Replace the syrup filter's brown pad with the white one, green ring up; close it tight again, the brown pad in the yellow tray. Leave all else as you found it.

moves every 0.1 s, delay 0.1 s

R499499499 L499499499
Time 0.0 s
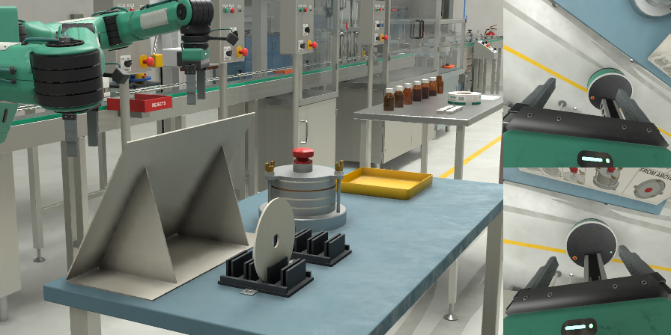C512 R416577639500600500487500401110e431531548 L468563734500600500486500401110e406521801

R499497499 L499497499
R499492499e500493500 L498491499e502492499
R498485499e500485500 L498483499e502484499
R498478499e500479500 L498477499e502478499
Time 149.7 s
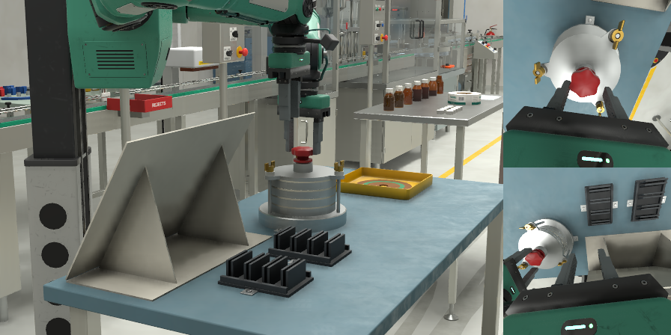C512 R520561639500600500459500409039e465493565 L531586682500600500416500555059e531509772

L475500492e498500487
L472500502e500497498
L473500514
L481499522
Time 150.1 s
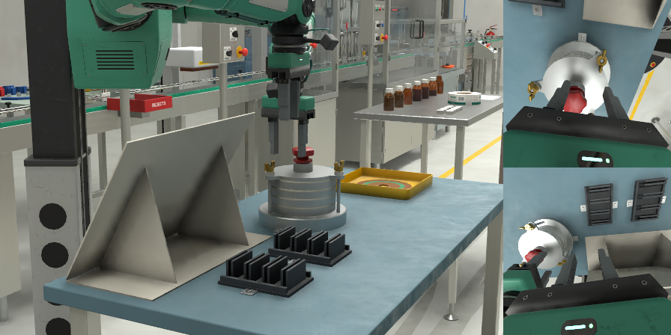C512 R520561639500600500459500409039e466493565 L521587677500600500417500555059e530508767

L493499527
L503499528
L512499526
L518500520
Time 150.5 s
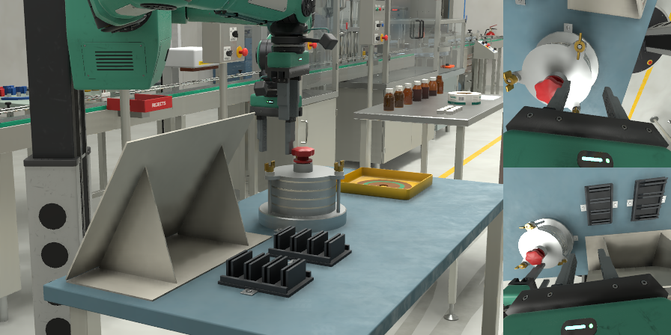C512 R520561639500600500459500409039e466493565 L517587687500600500417501555059e531508776

L523500512
L525499502
L526499490e500498492
L518500481
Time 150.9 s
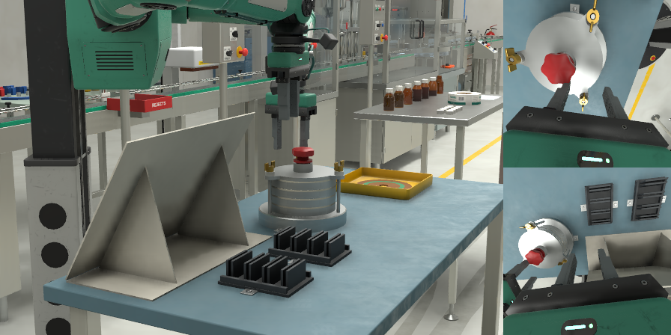C512 R520561639500600500459500409039e465493565 L526587693500600500417500555059e531508782

L507499476
L495499474
L487499476
L481499482
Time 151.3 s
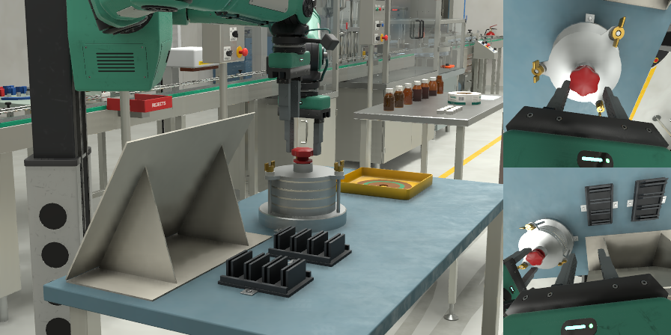C512 R520561639500600500459500409039e465494565 L531587683500600501416500555059e531508773

L476499489
L472500498
L471499510e500499503
L478499521e502496513
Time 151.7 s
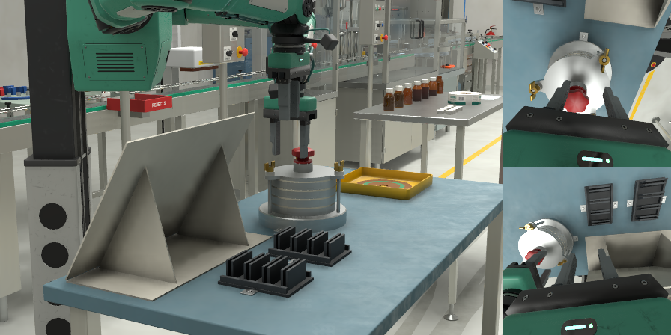C512 R520561639500600500459500409039e465494565 L522587677500600500416500555060e530509767

L489500527e503496520
L500501528
L509500526
L516500521
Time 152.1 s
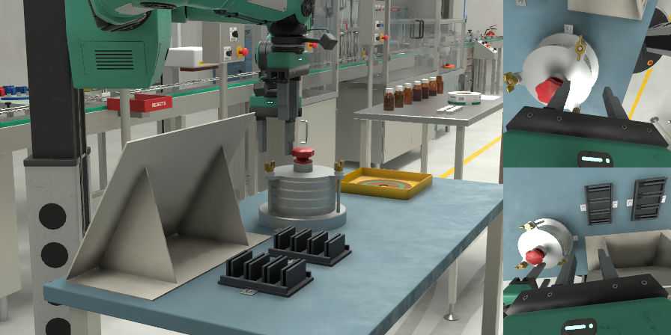C512 R520561639500600500459500409039e466493565 L516587687501600500417501555059e531507775

L522499514
L526499507
L529499500
L525499490
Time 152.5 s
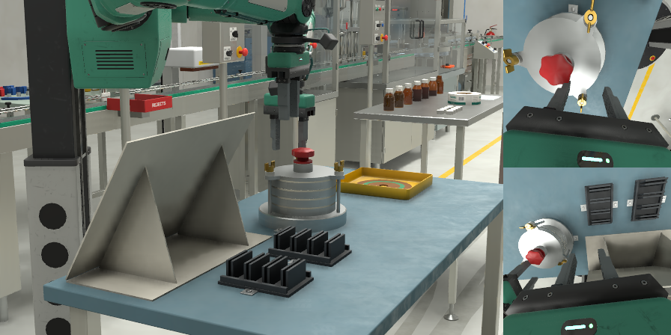C512 R520561639500600500459500409039e465493565 L526587693500600500417500555059e531507783

L517499480
L505499475e498502473
L493499475e497501473
Re501500500 L489499482e498501480
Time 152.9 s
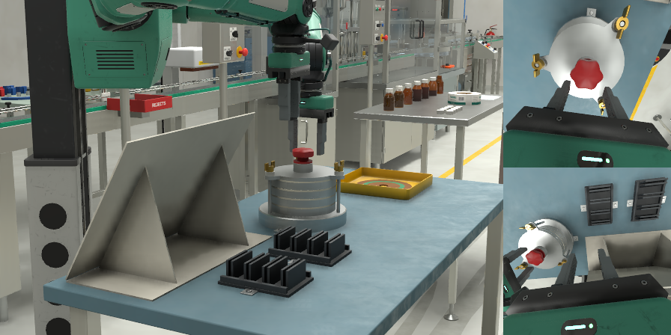C512 R520561639500600500459500409039e465493565 L534587685500600500417500555059e531508775

L493499493
hold
hold
hold
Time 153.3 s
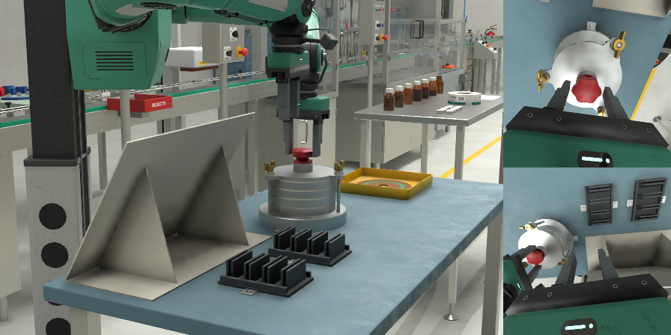C512 R520561639500600500459500409039e466493565 L531587680500600500416500555059e530508770

hold
L499499500500500500460
L499499500500500500460
L499499501500500500460
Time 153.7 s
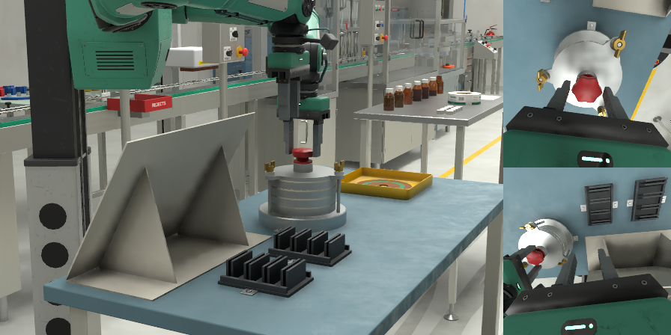C512 R520561639500600500459500409039e465493565 L531587680500600500416500555051e530508770

L499499501500500500490
L499499501500500500490
L499499501500500500490
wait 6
L499499502
hold
hold
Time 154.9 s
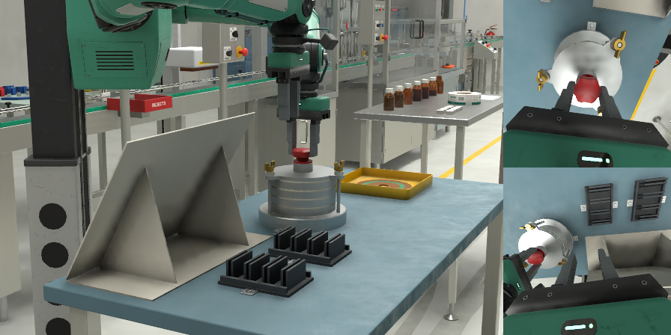C512 R520561639500600500459500409039e465493565 L531587680500600500416500555043e530508770

L499499502500523500500
L499499502500545500500
L499499502500552499500e500497499
L499499502500553499500
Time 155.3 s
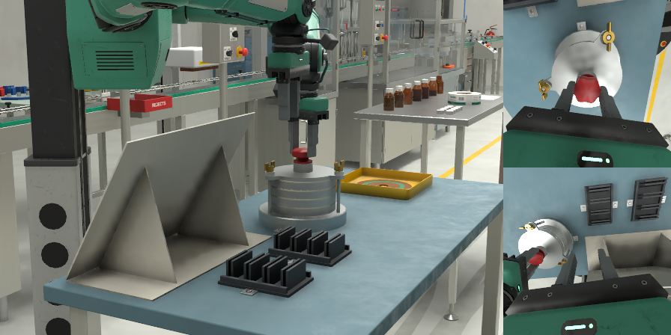C512 R520561639500600500459500409039e466493565 L531587680500600500440500580043e530509771

L499499501500553500500
L499499501500549500500e500498499
L499499501500530500500
L499499502500511500500
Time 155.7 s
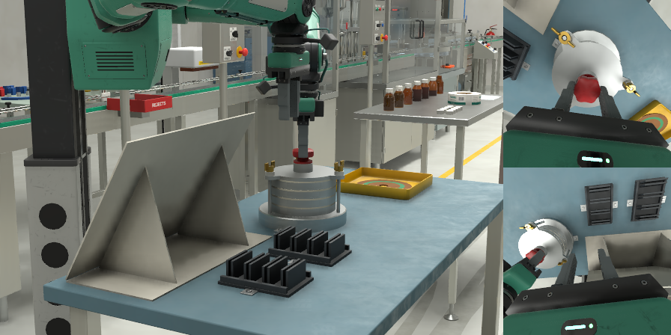C512 R520561639500600500459500409039e465493565 L531587680500600500519500598043e531507770

hold
hold
L499499502500515500500
L499499502500527500500
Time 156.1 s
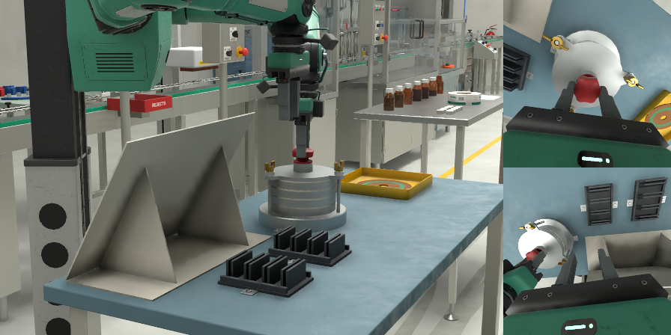C512 R520561639500600500459500409039e465493565 L531587680500600500522500598043e531507770

L499499502500520500500
hold
hold
L499499502500505500527
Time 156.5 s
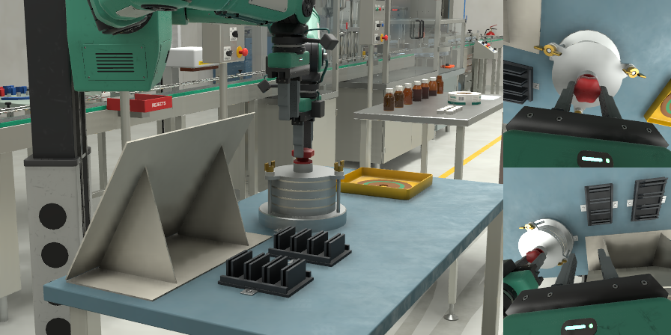C512 R520561639500600500459500409039e465493565 L531587680500600500542500591043e531508770

hold
hold
hold
L499497500
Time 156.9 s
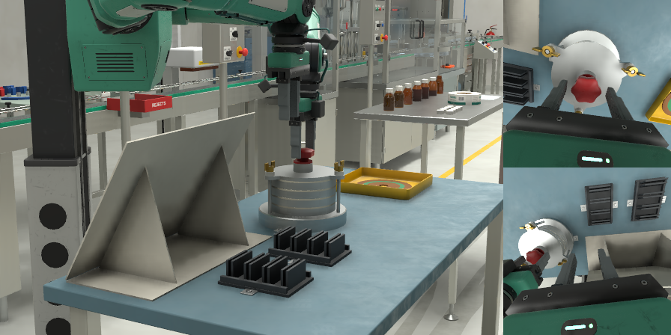C512 R520561639500600500459500409039e465493565 L531587681500600500545500589070e531508771

L499489500
L498480501
Re501501500 L495469505e501480505
L491461510
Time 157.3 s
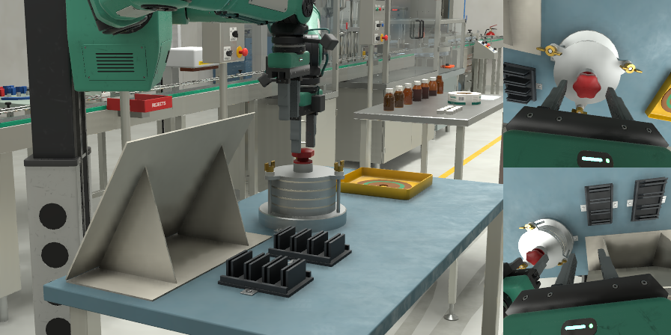C512 R520561639500600500459500409039e465493565 L531583681500600500546500589070e531505771

L485460516
L481465520
L483474517
L488484512
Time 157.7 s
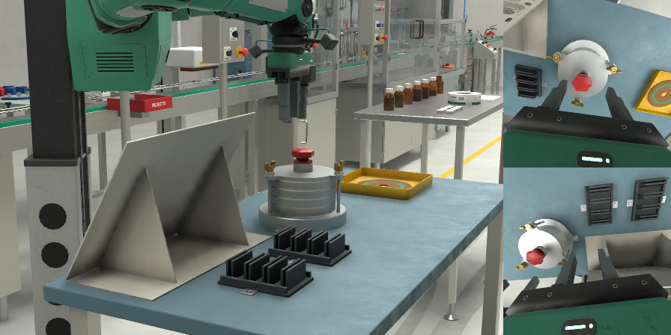C512 R520561639500600500459500409039e465494565 L525565687500600500546500589070e531493780

L493492507
hold
L499499501
hold
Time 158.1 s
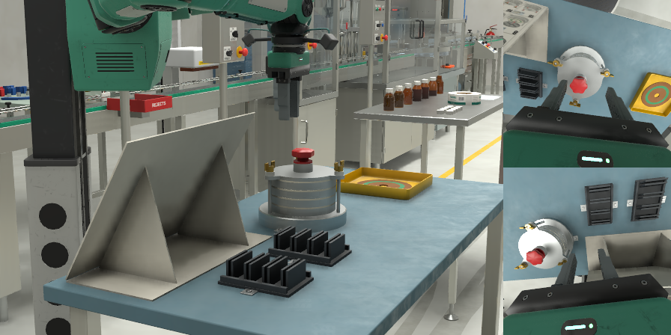C512 R520561639500600500459500409039e465494565 L522562690500600500546500589070e531492781

hold
hold
hold
hold
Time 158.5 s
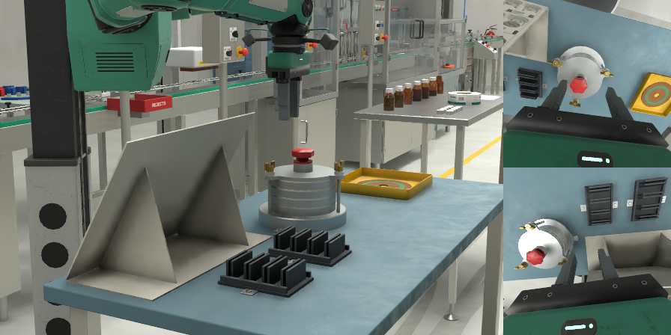C512 R520561639500600500459500409039e465494565 L522562690500600500546500589070e531492781

hold
hold
hold
hold
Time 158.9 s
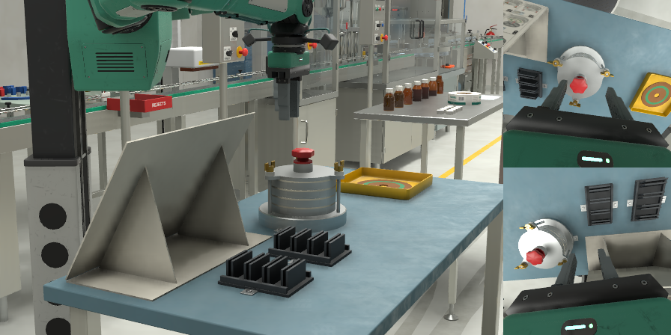C512 R520561639500600500459500409039e465494565 L522562690500600500546500589070e531492781

done
